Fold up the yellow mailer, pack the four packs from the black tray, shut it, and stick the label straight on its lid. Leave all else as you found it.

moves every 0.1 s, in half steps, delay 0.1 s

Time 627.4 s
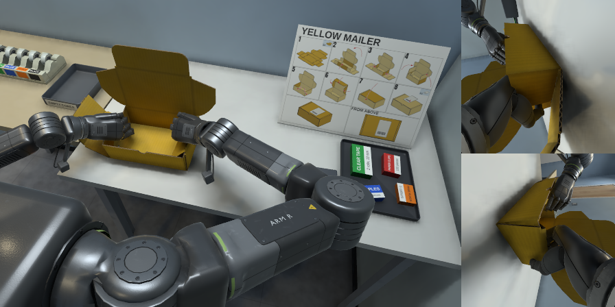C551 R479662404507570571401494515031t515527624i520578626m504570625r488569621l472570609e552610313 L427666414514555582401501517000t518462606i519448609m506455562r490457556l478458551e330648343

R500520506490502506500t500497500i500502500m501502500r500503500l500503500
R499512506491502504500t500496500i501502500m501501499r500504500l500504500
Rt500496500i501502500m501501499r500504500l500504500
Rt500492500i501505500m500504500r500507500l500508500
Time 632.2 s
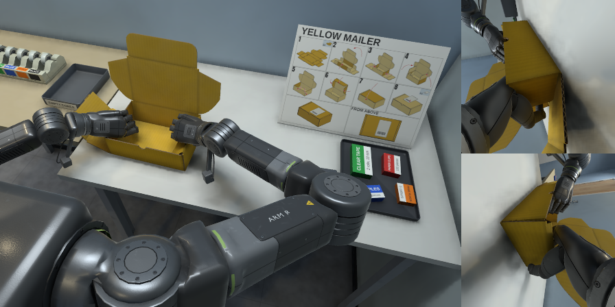C551 R479665404505574567402492517050t515516624i521585625m504578625r488578621l472581609e551610315 L428667417516556582402500519006t518468606i518439608m507457572r491460565l479460559e331647346

Ri500498500 Lm499499503
Lm500499504
Lt500499500
Lt500499499
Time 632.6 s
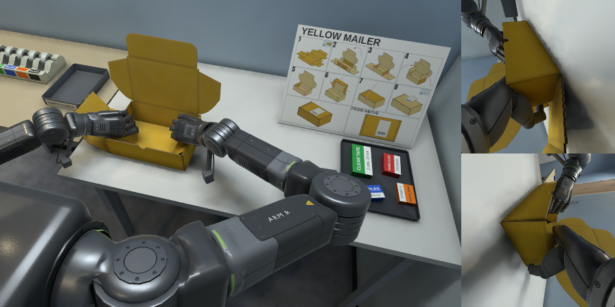C551 R479665404505574567402492517050t515516624i521585625m504578625r488578621l472581609e551610315 L428667417516556582402500519008t517470608i518438608m506457573r491460566l479461559e331647346

hold
L498510508506500500500t500498499m500500502
L498506508511500499500t500498499
L500504508515500498500i500502499m500500501
L502500507516500496500t501496498i501504498m500500498r499500498l500500499
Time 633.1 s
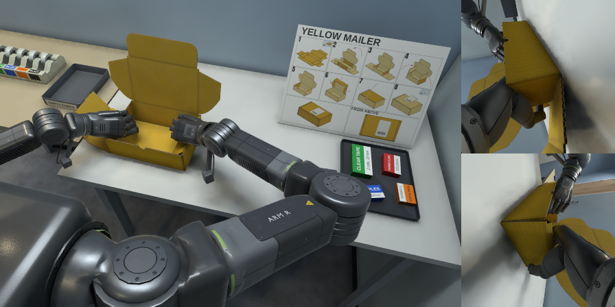C551 R479665404505574567402492517050t515516624i521585625m504578625r488578621l472581609e551610315 L428667417516554583402500519006t517469607i518438608m506457574r491460566l479461559e331647345

L503502505516500496500t501493497i501508497m500500497r500500497l500500497
Lt501488494i502511494m500500497r500500497l501500497
Ri501498501 L500506502t501486493i502512493m500500497r500500497
Lt501489494m500500497r500500497l501499498
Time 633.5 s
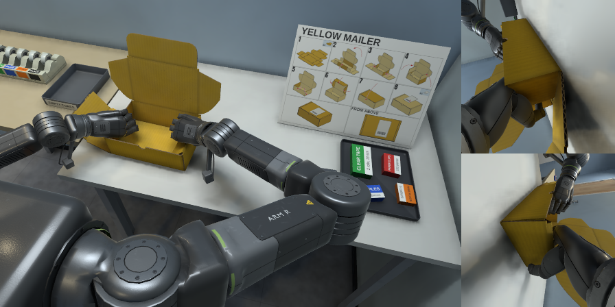C551 R479665405505574567402492517050t515516624i521585625m504578625r488578621l472581609e551610315 L429665418517548586402501519000t518463604i519445605m506456572r490460563l479461557e331648344

Lt501488494i502510495m500500497l500500498
Lt501488494i502511495m500500497r500500497l500500498
L498510501502500499500t501487493i502512494m500500497l500500498
Ri500499499 L495514503500500500500t502486492i503513493m500500497r500499497l500499498
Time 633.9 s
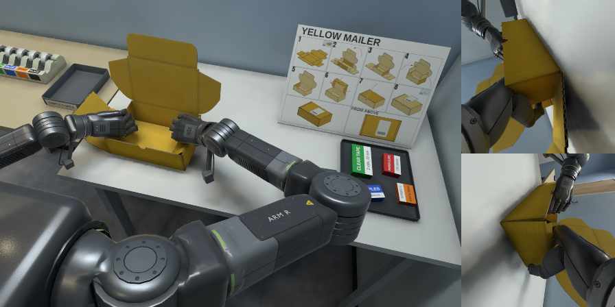C551 R479665404505574567402491517050t515516624i522584626m504578625r488578621l472581609e551610315 L429665417517548586402501519000t518461604i519446605m506456568r490460560l479460555e331648344

L496518501496500501500
L496522501493500502500t502485491m500500497l500499498
L494524500493500502500i503513492m500499498r499499498
Ri500499500 L494526500493500502500
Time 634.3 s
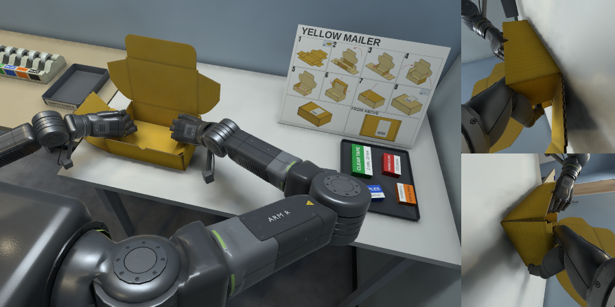C551 R479665404505574567402492517050t515516624i521584625m504578625r488578621l472581609e551610315 L429666417517551584402501519000t518461605i519446606m506456565r490459558l479459552e331648344

L494526500495500503500
Lm500499499r500498499l500499499
hold
hold
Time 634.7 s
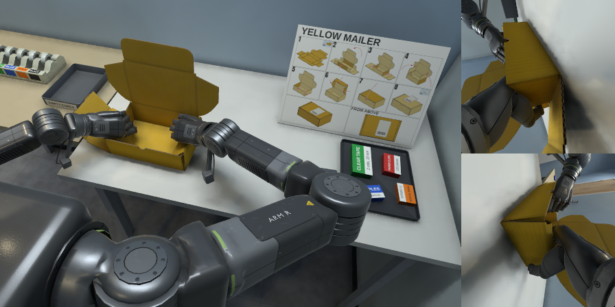C551 R479665404505574567402492517050t515516624i521584625m504578625r488578621l472581609e551610315 L428667416516556582402501519000t517461605i519446606m506455563r490458556l478459551e330647345

R494494500497506497500t500502500m500498500r500498500l501497500
R491490502496510493500t500504500i500497500m500499500r500497500
R491490504495512488500t501515498i500492500m500496499
R495494505495512486500t501518497i500490500m500496499l500499500
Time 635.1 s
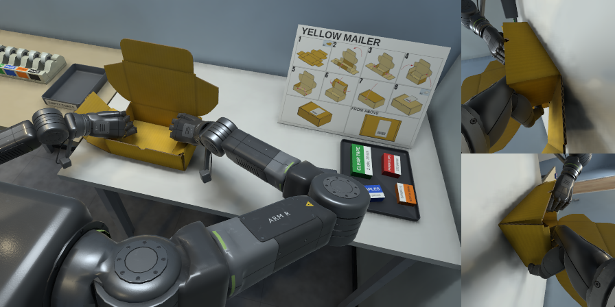C551 R478665404508575566402494520048t515517624i521584625m504576625r488577621l473578609e550611315 L428667416516556581402500519000t517461605i519446606m506455563r490457556l478458551e330646346

R499502504498508485500t501512498i500493500m500497500
R498508501500504485500t501513497i500491499m500495500r500496500l500495500
R500510500501500490500t501514497i500491499m500495500r500495500l500494500
R502508500501500494500t501514497i499491499m500494499r500495500
